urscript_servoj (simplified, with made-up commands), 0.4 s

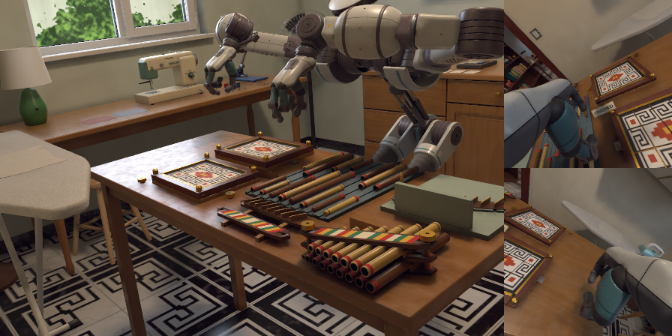R joints 151 63 -93 129 74 -81 67, 663 -216 977, 1 0 -100, 100 0 1, 10, tips 24 37 133, 26 80 135, 9 54 93. L joints 150 58 -97 125 68 -88 83, 698 215 955, 2 0 -100, -96 -27 -1, 38, tips 22 -18 143, 22 -98 145, 8 -54 93. Torso joints 237. Base. Camera 1543 1336 1265, -50 -81 -31, -82 56 -10
right: servoj([2.6317, 1.1082, -1.6303, 2.2470, 1.2962, -1.4129, 1.1612])
right: rq_move(234)
right: set_thumb([0.024, 0.037, 0.133])
right: set_index([0.026, 0.080, 0.135])
right: set_middle([0.009, 0.054, 0.093])
left: servoj([2.6124, 1.0121, -1.6854, 2.1890, 1.1950, -1.5282, 1.4431])
left: rq_move(174)
left: set_thumb([0.022, -0.018, 0.143])
left: set_index([0.022, -0.098, 0.145])
left: set_middle([0.008, -0.054, 0.093])
set_torso([0.237])
set_base([0.000, 0.000, 0.0000])

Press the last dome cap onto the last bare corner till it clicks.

right: servoj([2.6314, 1.1080, -1.6309, 2.2460, 1.2954, -1.4131, 1.1604])
right: set_thumb([0.024, 0.036, 0.133])
right: set_index([0.027, 0.080, 0.135])
right: set_middle([0.009, 0.055, 0.093])
left: servoj([2.6034, 1.1613, -1.6196, 2.3363, 1.2273, -1.5848, 1.4202])
left: set_middle([0.008, -0.055, 0.092])
